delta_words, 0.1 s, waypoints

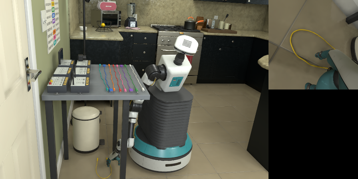R -75 1274 1667, 30 94 14, -95 28 9, 79, tips 15 26 124, 22 117 119, 5 122 122, -10 40 66, -22 39 59. Base. Camera 1338, 2 34 94, 100 -6 0

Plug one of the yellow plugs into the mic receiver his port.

R up 2 away 1 tipaway 0 open 1t500499500i500500499r500500500l501500499 B500501500
